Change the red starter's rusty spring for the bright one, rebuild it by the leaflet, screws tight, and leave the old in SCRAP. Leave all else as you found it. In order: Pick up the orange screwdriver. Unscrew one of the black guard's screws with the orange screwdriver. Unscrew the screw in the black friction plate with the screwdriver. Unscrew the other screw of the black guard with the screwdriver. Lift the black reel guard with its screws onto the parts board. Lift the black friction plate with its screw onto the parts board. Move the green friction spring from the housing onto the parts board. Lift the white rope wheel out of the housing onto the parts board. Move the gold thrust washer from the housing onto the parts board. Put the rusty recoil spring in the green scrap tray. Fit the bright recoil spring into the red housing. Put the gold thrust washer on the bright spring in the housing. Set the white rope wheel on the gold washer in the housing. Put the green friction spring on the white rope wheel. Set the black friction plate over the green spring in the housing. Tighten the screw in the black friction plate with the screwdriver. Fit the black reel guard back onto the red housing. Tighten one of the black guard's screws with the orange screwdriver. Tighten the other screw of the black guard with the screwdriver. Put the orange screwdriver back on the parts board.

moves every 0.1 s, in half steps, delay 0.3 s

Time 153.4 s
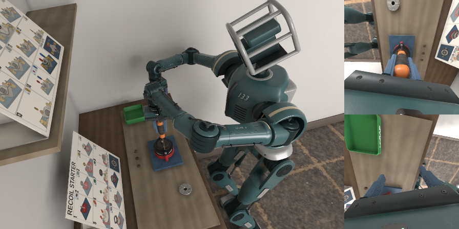C542 R461723522500600500578500562092e510686577 L469697443502600498400502496029e512648384

R508508386498482501500e441496427 L562500410e554502408
R508508386497482499500e445490422 L563500411e559506412
R507506389499482498500e450492415 L563500414
R508506386500482500500 L563500411
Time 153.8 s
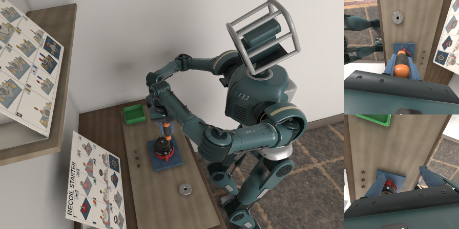C542 R462724502500600501571500571092e497686564 L477690432501600498400501496029e520644369

R507508389500482500500 L562500412
R507508399498484501500 L562500412
R507506418498486501500 L562500412
R504502452 L562500412
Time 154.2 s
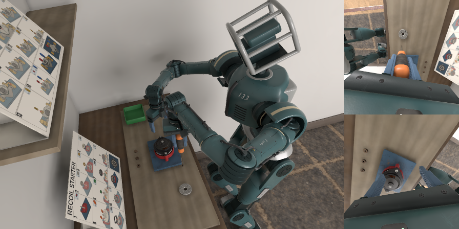C542 R464726475500600501559499580092e486685546 L492690411501600498400501496029e534646351

R500500483500496500500 L562500412
L561498415
L561498415
L562500412
